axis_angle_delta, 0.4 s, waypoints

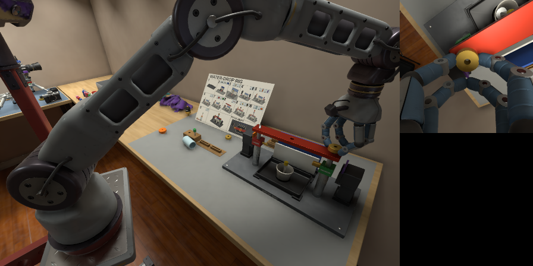R 996 -159 975, 1 0 -100, 13 99 0, 25, tips 19 -19 146, 18 22 146, -18 5 141, -18 -5 141. Base. Camera 489 -401 1291, 30 80 -52, 92 -38 -6

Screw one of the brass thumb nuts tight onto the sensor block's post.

position: -1.1 -1.2 0.2; rotation: 0.01 0.01 -1.00 56.7; gripper: 1.0; thumb: 0.0 2.3 -1.1; index: 0.0 -3.4 -1.6; middle: 0.0 -1.4 -0.7; ring: 0.0 1.4 -0.7
base: 0.0 0.0 0.0
